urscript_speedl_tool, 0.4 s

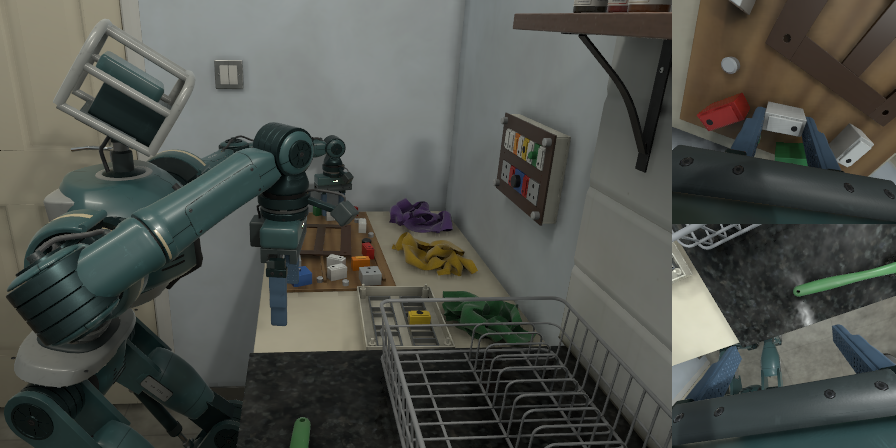R -64 368 678, 0 100 0, -6 0 -100, 110. L -1 579 1624, 0 100 0, -95 0 -32, 44. Base. Camera 617, 1 36 93, 100 -2 0

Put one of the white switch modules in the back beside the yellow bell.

speedl(in_tool([0.000, 0.000, 0.000, 0.00, 0.00, 0.00]), a=5) # right
rq_move(0) # right
speedl(in_tool([0.000, 0.000, -0.015, 0.00, 0.00, 0.00]), a=5) # left
rq_move(178) # left
set_base([0.000, 0.000, 0.000])
